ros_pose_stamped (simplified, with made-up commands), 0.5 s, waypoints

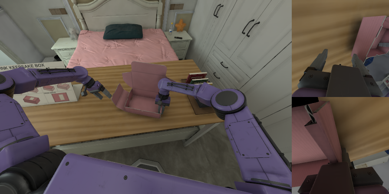R 495 -26 23, -35 -1 -94, -3 -100 2, 14. L 502 377 92, -2 -45 -89, -4 -89 45, 80. Base. Head 10 53. Camera 119 13 681, 59 11 -80, 18 -98 0
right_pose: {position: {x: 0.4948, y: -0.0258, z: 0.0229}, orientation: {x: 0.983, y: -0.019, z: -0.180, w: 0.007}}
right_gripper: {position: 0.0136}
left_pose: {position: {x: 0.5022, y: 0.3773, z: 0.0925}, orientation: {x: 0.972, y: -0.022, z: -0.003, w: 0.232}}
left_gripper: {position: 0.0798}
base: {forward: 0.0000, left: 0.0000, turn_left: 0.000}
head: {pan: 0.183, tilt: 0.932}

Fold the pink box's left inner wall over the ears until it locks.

right_pose: {position: {x: 0.4903, y: -0.0283, z: 0.0147}, orientation: {x: 0.978, y: -0.014, z: -0.207, w: 0.026}}
right_gripper: {position: 0.0004}
left_pose: {position: {x: 0.5035, y: 0.3403, z: 0.0929}, orientation: {x: 0.968, y: -0.020, z: -0.007, w: 0.250}}
base: {forward: -0.0001, left: 0.0000, turn_left: 0.000}
head: {pan: 0.185, tilt: 0.932}
